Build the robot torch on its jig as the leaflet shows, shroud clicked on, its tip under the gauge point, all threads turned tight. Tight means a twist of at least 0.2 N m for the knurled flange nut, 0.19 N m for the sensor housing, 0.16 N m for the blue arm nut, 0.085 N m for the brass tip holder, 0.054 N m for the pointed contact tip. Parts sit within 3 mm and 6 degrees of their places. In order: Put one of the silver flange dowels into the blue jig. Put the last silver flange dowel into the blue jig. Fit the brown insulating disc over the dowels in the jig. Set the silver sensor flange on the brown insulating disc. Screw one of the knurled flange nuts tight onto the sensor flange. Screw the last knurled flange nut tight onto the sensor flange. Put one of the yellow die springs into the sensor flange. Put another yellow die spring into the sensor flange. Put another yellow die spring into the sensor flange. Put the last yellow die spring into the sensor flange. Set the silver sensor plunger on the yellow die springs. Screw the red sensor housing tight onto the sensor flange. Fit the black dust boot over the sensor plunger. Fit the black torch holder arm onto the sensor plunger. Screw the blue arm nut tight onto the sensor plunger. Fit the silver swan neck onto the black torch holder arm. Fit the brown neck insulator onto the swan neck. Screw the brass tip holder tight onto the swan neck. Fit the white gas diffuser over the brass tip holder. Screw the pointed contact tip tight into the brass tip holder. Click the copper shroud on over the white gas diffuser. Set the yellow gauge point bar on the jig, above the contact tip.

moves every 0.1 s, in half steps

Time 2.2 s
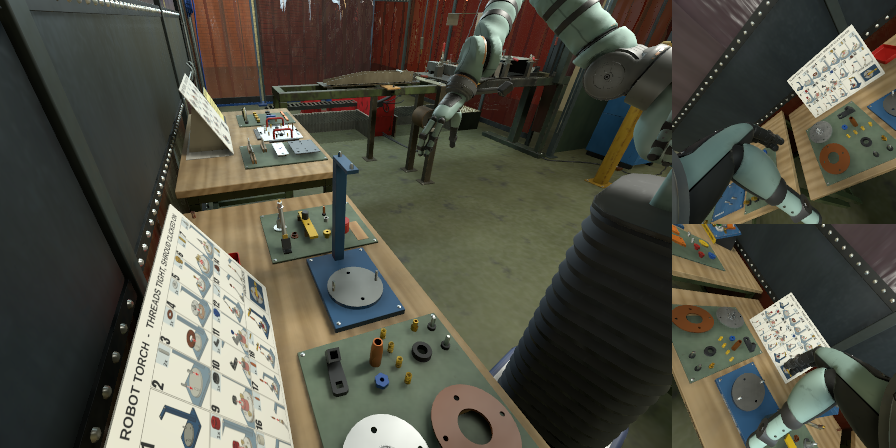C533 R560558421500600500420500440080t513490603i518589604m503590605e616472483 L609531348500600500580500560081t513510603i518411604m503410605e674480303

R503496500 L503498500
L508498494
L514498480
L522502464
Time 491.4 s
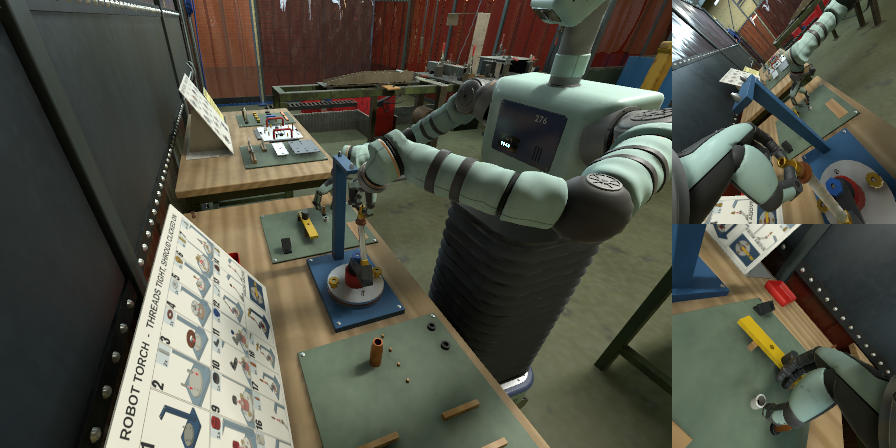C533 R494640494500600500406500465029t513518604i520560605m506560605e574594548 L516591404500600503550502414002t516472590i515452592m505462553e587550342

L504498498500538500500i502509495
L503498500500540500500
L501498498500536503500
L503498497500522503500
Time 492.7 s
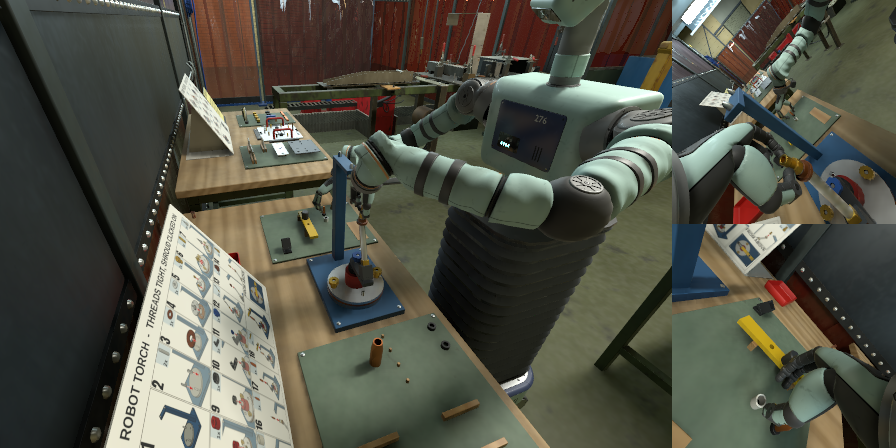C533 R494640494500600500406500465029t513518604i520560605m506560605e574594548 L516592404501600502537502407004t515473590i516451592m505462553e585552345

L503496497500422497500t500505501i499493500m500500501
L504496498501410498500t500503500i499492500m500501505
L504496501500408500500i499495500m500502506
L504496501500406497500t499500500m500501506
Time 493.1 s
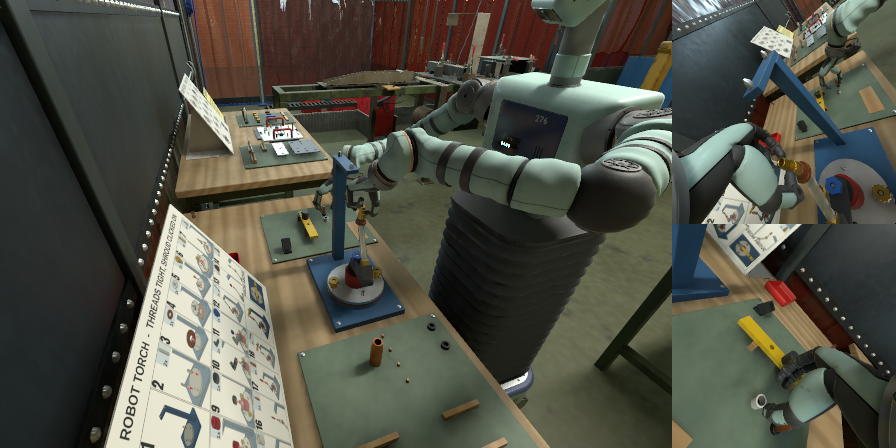C533 R494640494500600500406500465029t513518604i520560605m506560605e574594548 L516592404501600502587500451011t515477590i515443591m505464558e589544339

L503496500501412498500i499501500m500500505
L500496500502446501500
L500496500499480502500
Lm500500501
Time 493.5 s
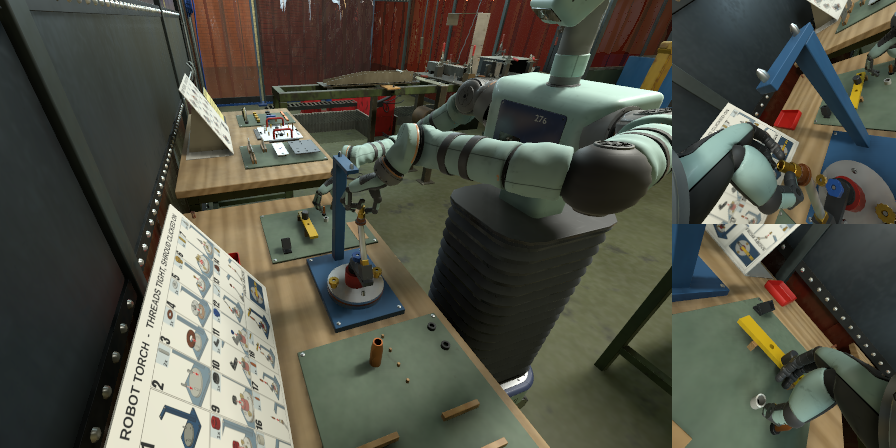C533 R494640494500600500406500465029t513518604i520560605m506560605e574594548 L516592404500600503599500483010t514477590i514444592m505464562e587539341

L503496497500500500500
hold
hold
hold
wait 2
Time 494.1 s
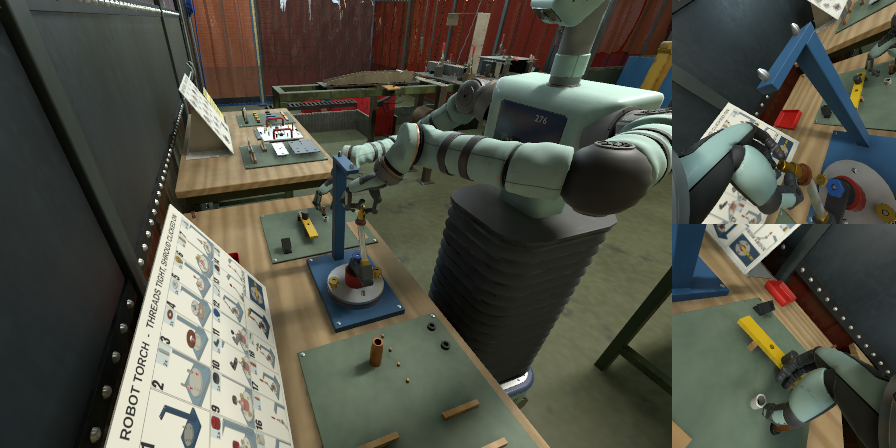C533 R494640494500600500406500465029t513518604i520560605m506560605e574594548 L516591404500600503598500483010t514477590i514444592m505464562e587539341

L507498501499500502500
L509498502497500503500
L506496502
hold
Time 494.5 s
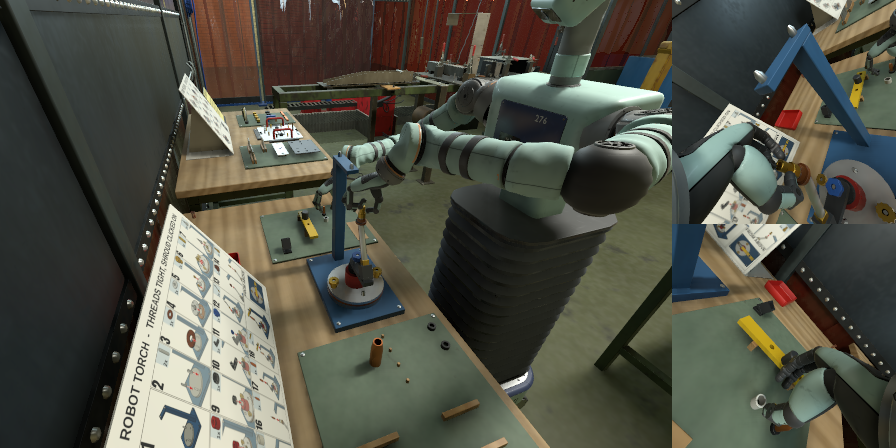C533 R494640494500600500406500465029t513518604i520560605m506560605e574594548 L517591404499600502598501483010t514477590i514444592m505464562e587539341

hold
hold
L504498498502502501500t501495500i501505500
L504498498502504501500
L503496500500506500500i500505500
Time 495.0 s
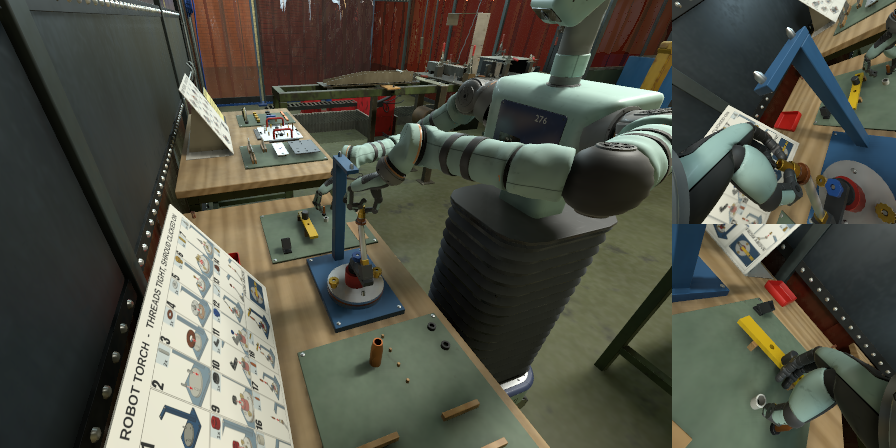C533 R494640494500600500406500465029t513518604i520560605m506560605e574594548 L517591404498600502598502481006t515474591i515448592m505464562e587539341

Lt500498500i500505500
L501498498500504500500i501505500
L503498497499506502500t500500499i501503499
Lt501493496i502507495m500500498
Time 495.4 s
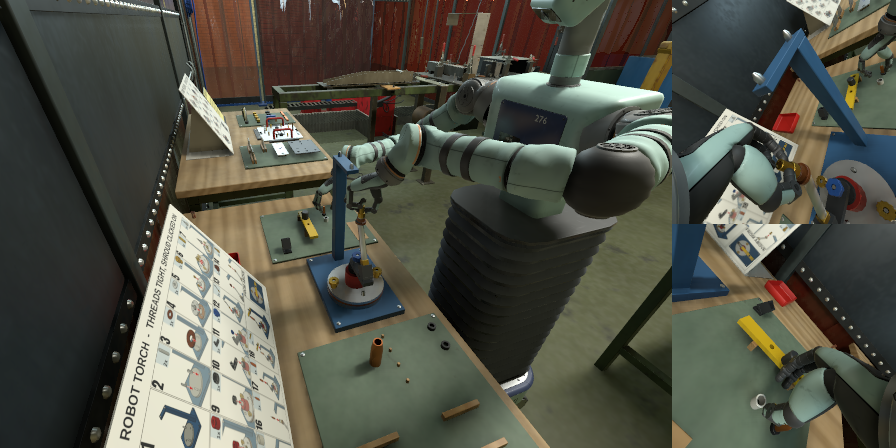C533 R494640494500600500406500465029t513518604i520560605m506560605e574594548 L517591404498600501597502477003t515473590i516452592m505464562e587540341

L503498500500504500500t501487492i502512491m500500497
L503498500500506500500t502485491i503514490
Lt501483491i502516490m500500497
L504496498500504500500t501487494i502513493m500500497
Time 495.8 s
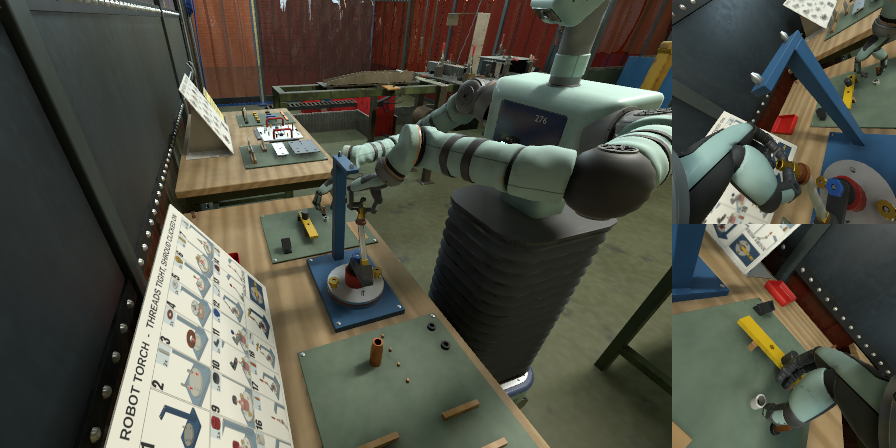C533 R494640494500600500406500465029t513518604i520560605m506560605e574594548 L517591404498600501596502474002t515472590i516452591m505464558e587540340

L504496498500508500500t501492496i501509496
L501498498500520500500i502508496m500500497
L501498498500532500500
L504498498500536500500t501490495i502509495m500500498
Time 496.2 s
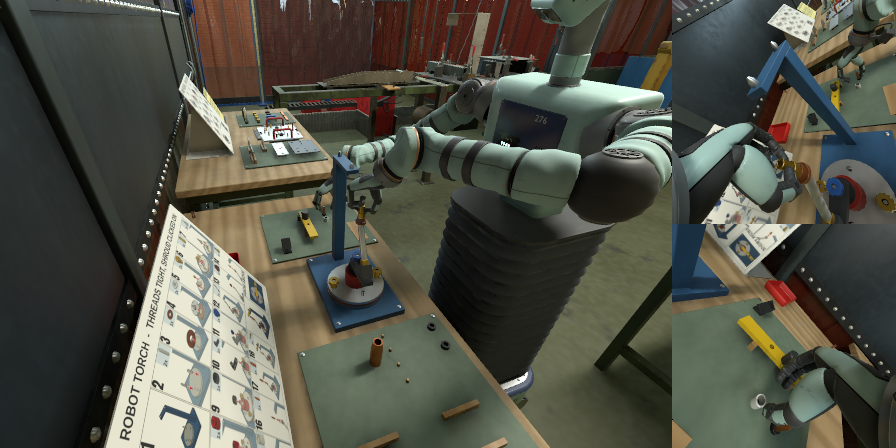C533 R494640494500600500406500465029t513518604i520560605m506560605e574594548 L517591404499600501590502457002t516472590i516452592m505464555e588541339

L504498498502538501500t500491496i501508495m500499498
L503496500502540501500t499492496
L503496500499538502500t499490495i501510494
L503498500499538502500t498492496i501509495m500499499
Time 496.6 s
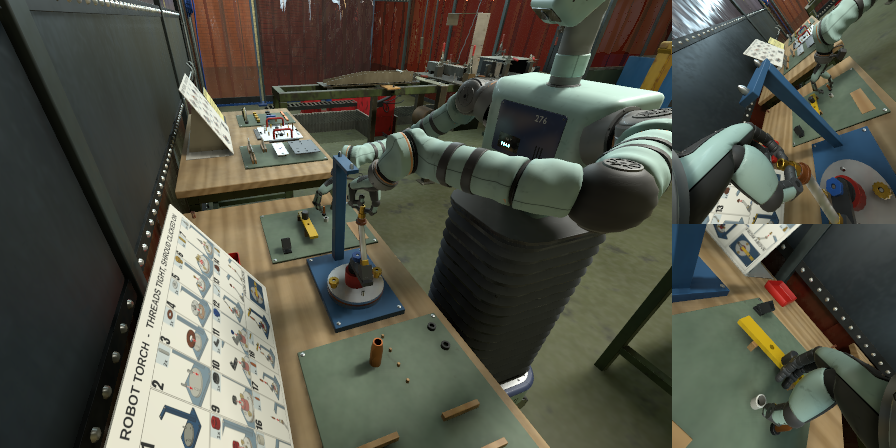C533 R494640494500600500406500465029t513518604i520560605m506560605e574594548 L517591404498600501574502433002t517472590i515452592m505463553e589544339

L503498500500540500500
L503498500500540500500
L503498500499538502500
L504498498499538502500t498491495
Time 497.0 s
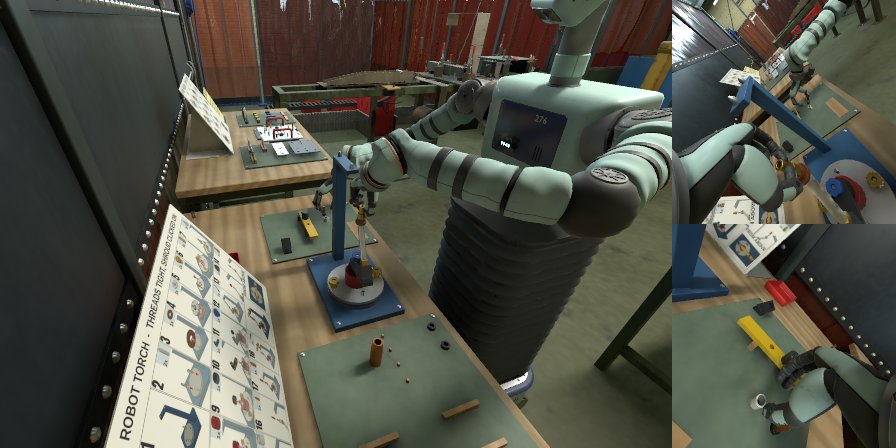C533 R494640494500600500406500465029t513518604i520560605m506560605e574594548 L517591404498600502554502416002t517472590i515452592m505462553e587548341

L503498497500540500500
L501498498500540500500i502510494
L503498500499536502500t498489495i502511493
L503498500499522502500t498488494i503512492
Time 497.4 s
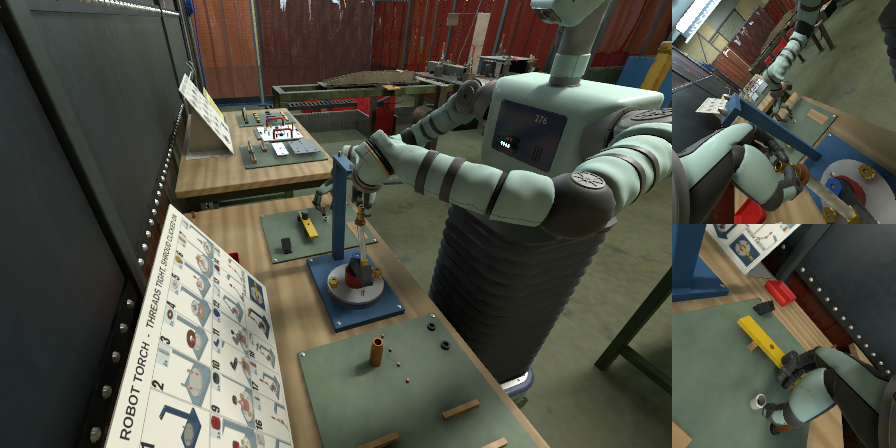C533 R494640494500600500406500465029t513518604i520560605m506560605e574594548 L517591404498600502527502404002t518471590i516452592m505462553e585551345

Lt497491496i501510494
L504496498t500493497i500507497
Lt499502502i499498503m500502510
Lt500499502i500500502
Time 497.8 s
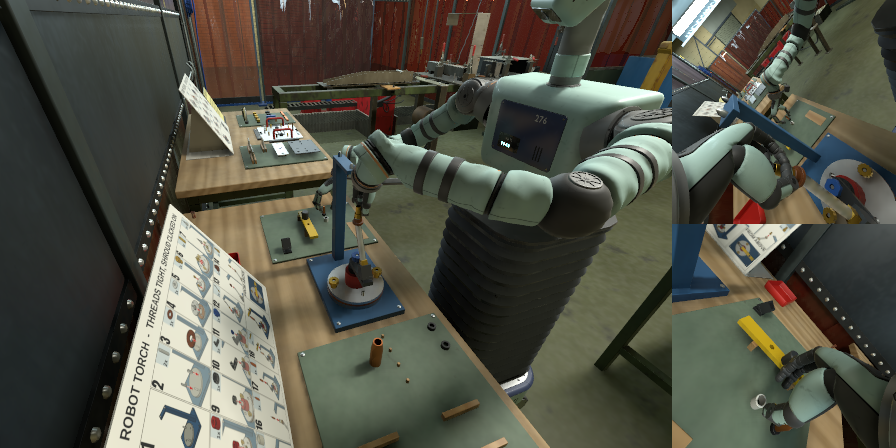C533 R494640494500600500406500465029t513518604i520560605m506560605e574594548 L517591404498600502523502403000t515467589i516457590m506464557e584551346

Lt500497502
Lt500505501i499492501m500500502
Lt499510500i498488500m500499502
hold
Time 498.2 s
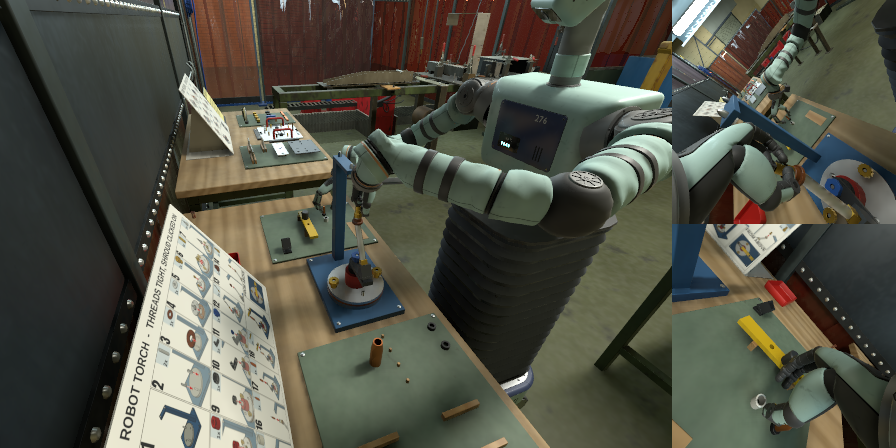C533 R494640494500600500406500465029t513518604i520560605m506560605e574594548 L517591404498600502524502403004t514473590i515448591m506464562e584551346

hold
Lt500503500
Li500499500m499499501
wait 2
L501492498m500500501
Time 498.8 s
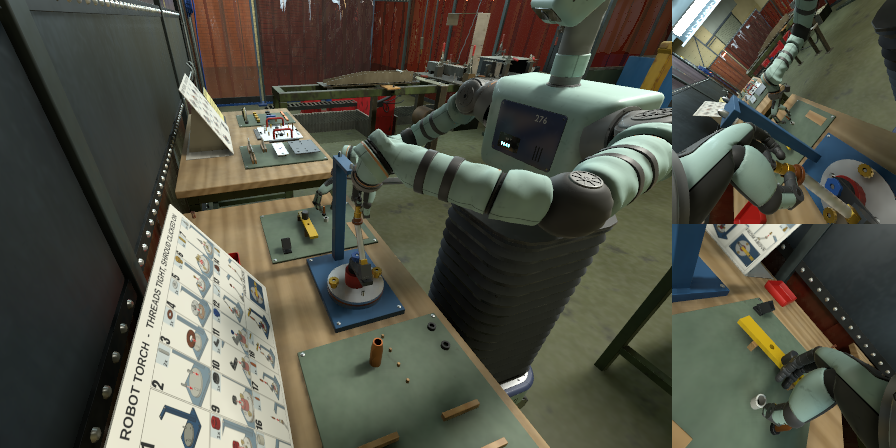C533 R494640494500600500406500465029t513518604i520560605m506560605e574594548 L517591404498600502524502403011t514477590i515444591m505463562e584551346

L501486498
L503480500
L504476498
L504476498m500500499
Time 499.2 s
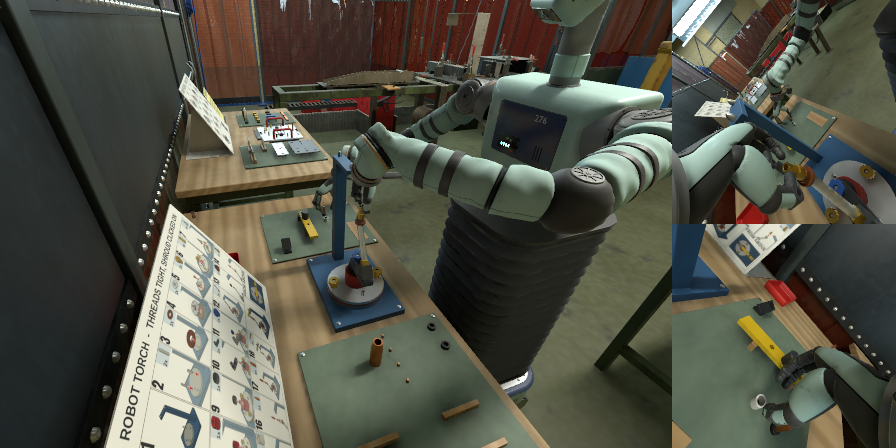C533 R494640494500600500406500465029t513518604i520560605m506560605e574594548 L517588404498600502524502403011t514477590i515444591m505463563e584549345

L503480500
L503488500
hold
hold
hold
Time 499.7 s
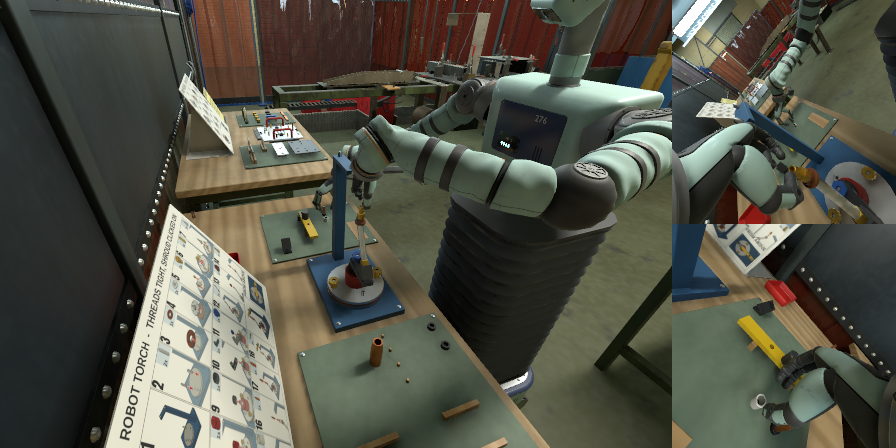C533 R494640494500600500406500465029t513518604i520560605m506560605e574594548 L517585404498600502524502403011t514477590i515444591m505463562e584548346

hold
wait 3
L502508501
L500520503501498498500
L500524500
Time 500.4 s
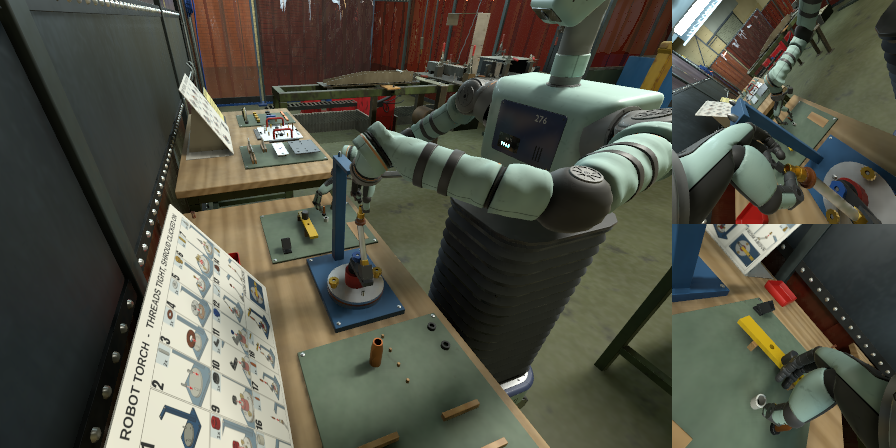C533 R494640494500600500406500465029t513518604i520560605m506560605e574594548 L516589405499600502525502403011t514477590i515444591m505463562e584549346

L501522498500500500500
L503512500
hold
hold
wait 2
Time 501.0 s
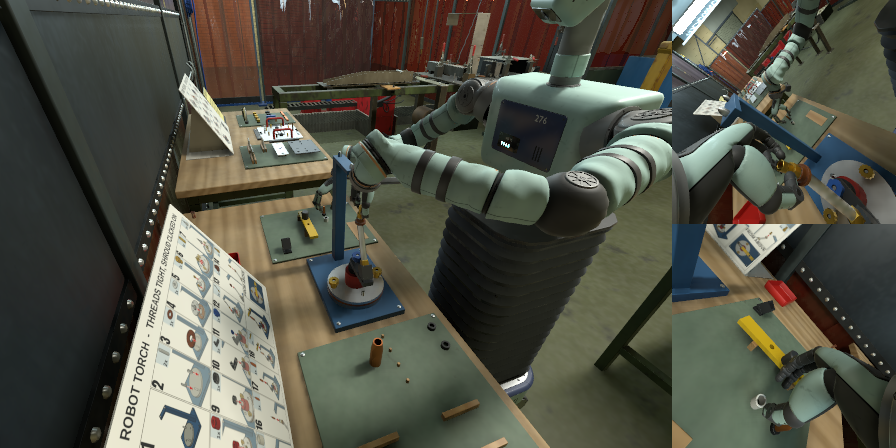C533 R494640494500600500406500465029t513518604i520560605m506560605e574594548 L516591405499600502524502403011t514477590i515444591m505463562e584551346

L504498498500498500500
L504498495500494500500
L504498495500490500500
L504496495500484500500
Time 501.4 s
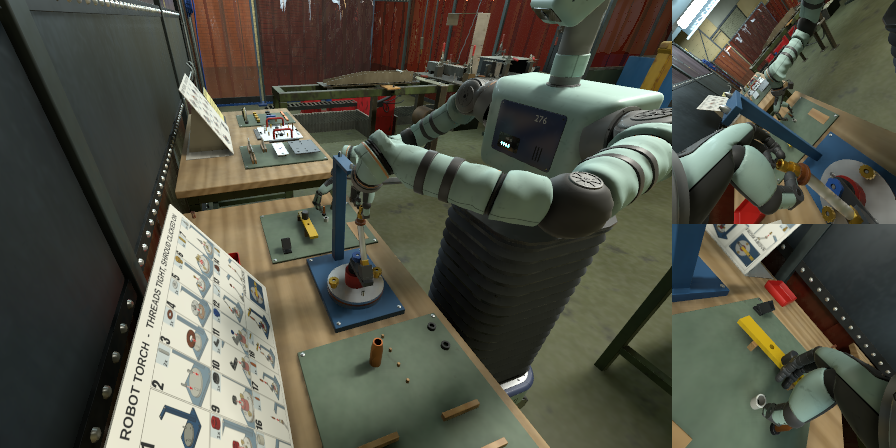C533 R494640494500600500406500465029t513518604i520560605m506560605e574594548 L516591404499600502530502405011t514477590i515444591m505463562e584551345

L502496494500454500500e516480474
L503498497500422500500
L504498498501410498500
L506496499503408500500
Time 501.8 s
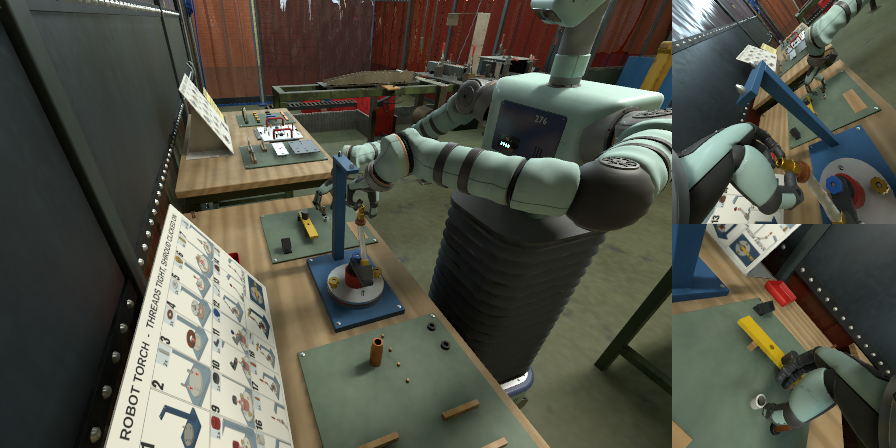C533 R494640494500600500406500465029t513518604i520560605m506560605e574594548 L516592404500600501577501437011t514477590i515444591m505463562e588544339

L504496501503406500500
L502496501503412500500
L500496500500446500500
hold
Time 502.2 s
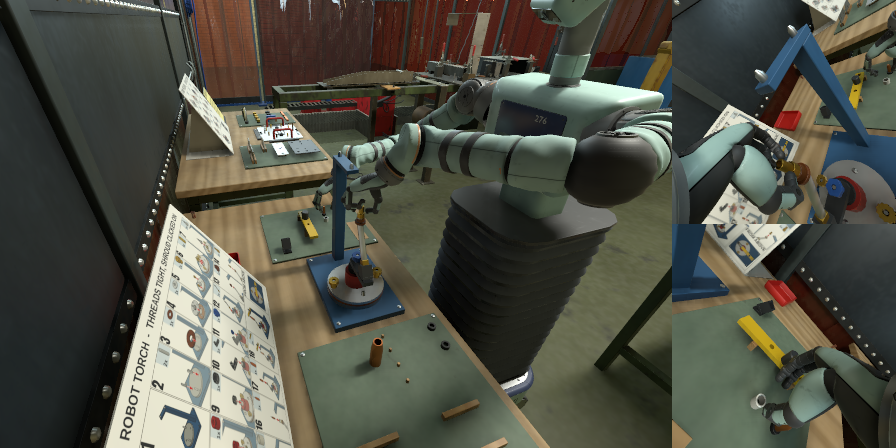C533 R494640494500600500406500465029t513518604i520560605m506560605e574594548 L516591404499600502598501482011t514477590i515444591m505463562e587536342

hold
hold
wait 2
L503496500
hold
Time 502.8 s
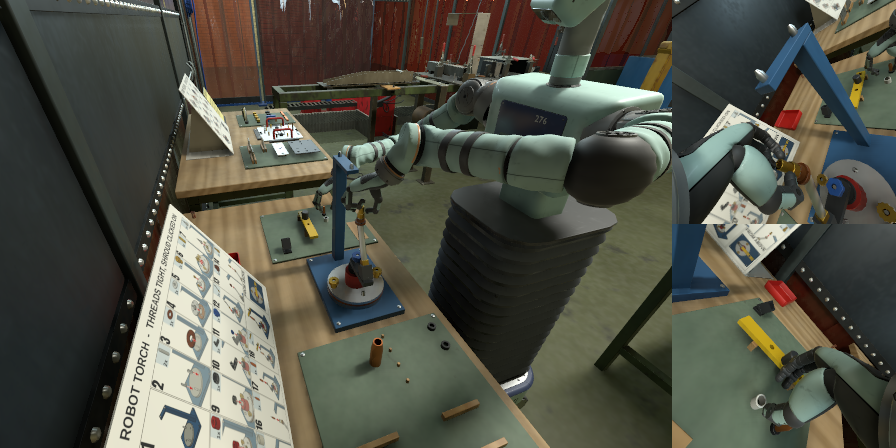C533 R494640494500600500406500465029t513518604i520560605m506560605e574594548 L516591404499600502598501482011t514477590i515444591m505463562e587536342

hold
L503498500
L503498503
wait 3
Lt500495500i500505500
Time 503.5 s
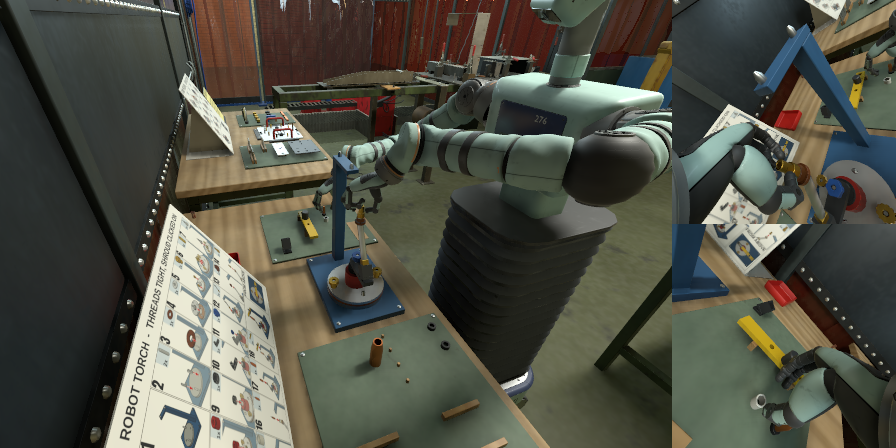C533 R494640494500600500406500465029t513518604i520560605m506560605e574594548 L516591405499600501598501482011t514477590i515444591m505463562e586536342

L503496500502502501500
L503496500502504501500
L504498498500506500500i500505500
Li500505500
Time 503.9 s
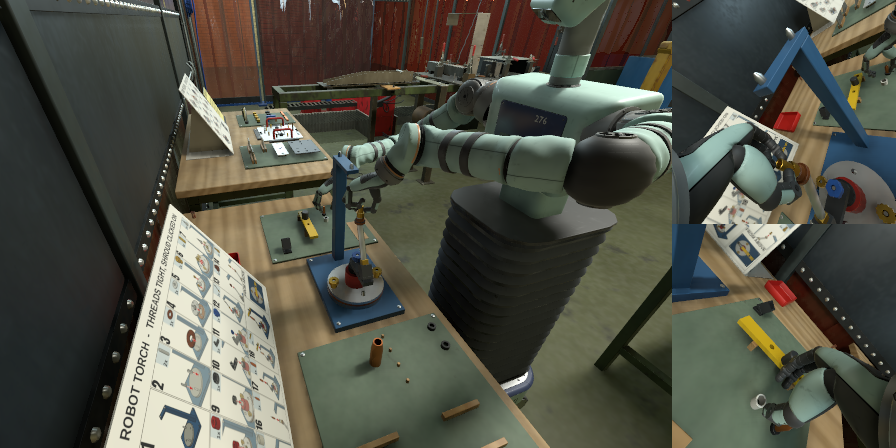C533 R494640494500600500406500465029t513518604i520560605m506560605e574594548 L516591405499600502598502480004t514473591i515449592m505463562e587536342

L503496500500504500500t500503500i501505500
L503496500500504500500t501499499i501503498
L501498498500504500500t501491495i502508494m500500498
L503498497500504500500t501488494i501508494m500500497
